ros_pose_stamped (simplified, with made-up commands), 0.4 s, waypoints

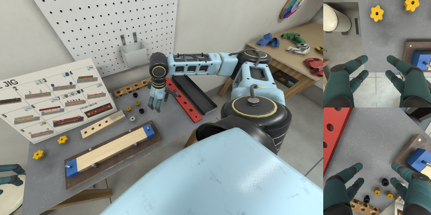R 380 -260 110, 0 1 -100, -39 92 1, 58, tips 19 -37 131, 19 37 131, -19 37 131, -19 -37 131. L 444 333 122, 0 0 -100, -22 -98 0, 38, tips 19 27 131, 19 -27 131, -19 -27 131, -19 27 131. Base. Camera 108 -46 577, 43 -37 -82, -64 -76 0
right_pose: {position: {x: 0.3800, y: -0.2602, z: 0.1098}, orientation: {x: -0.198, y: 0.980, z: 0.005, w: 0.001}}
right_gripper: {position: 0.0578}
right_thumb: {thumb_x: 0.0186, thumb_y: -0.0371, thumb_z: 0.1309}
right_index: {index_x: 0.0186, index_y: 0.0369, index_z: 0.1311}
right_middle: {middle_x: -0.0186, middle_y: 0.0371, middle_z: 0.1309}
right_ring: {ring_x: -0.0186, ring_y: -0.0374, ring_z: 0.1312}
left_pose: {position: {x: 0.4442, y: 0.3332, z: 0.1224}, orientation: {x: 0.994, y: -0.110, z: 0.002, w: 0.001}}
left_gripper: {position: 0.0375}
left_thumb: {thumb_x: 0.0186, thumb_y: 0.0270, thumb_z: 0.1310}
left_index: {index_x: 0.0186, index_y: -0.0267, index_z: 0.1312}
left_middle: {middle_x: -0.0186, middle_y: -0.0269, middle_z: 0.1311}
left_ring: {ring_x: -0.0186, ring_y: 0.0265, ring_z: 0.1311}
base: {forward: 0.0000, left: 0.0000, turn_left: 0.000}

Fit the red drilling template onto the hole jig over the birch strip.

right_pose: {position: {x: 0.3935, y: -0.4176, z: 0.0837}, orientation: {x: 0.068, y: 0.998, z: -0.002, w: 0.001}}
right_gripper: {position: 0.0574}
right_thumb: {thumb_x: 0.0186, thumb_y: -0.0368, thumb_z: 0.1309}
right_index: {index_x: 0.0186, index_y: 0.0364, index_z: 0.1311}
right_middle: {middle_x: -0.0186, middle_y: 0.0366, middle_z: 0.1309}
right_ring: {ring_x: -0.0186, ring_y: -0.0371, ring_z: 0.1312}
left_pose: {position: {x: 0.4442, y: 0.3329, z: 0.1225}, orientation: {x: 0.994, y: -0.110, z: 0.002, w: 0.001}}
left_gripper: {position: 0.0374}
left_thumb: {thumb_x: 0.0186, thumb_y: 0.0266, thumb_z: 0.1310}
left_index: {index_x: 0.0186, index_y: -0.0271, index_z: 0.1312}
left_middle: {middle_x: -0.0186, middle_y: -0.0268, middle_z: 0.1314}
left_ring: {ring_x: -0.0186, ring_y: 0.0269, ring_z: 0.1312}
base: {forward: 0.0001, left: 0.0000, turn_left: 0.000}
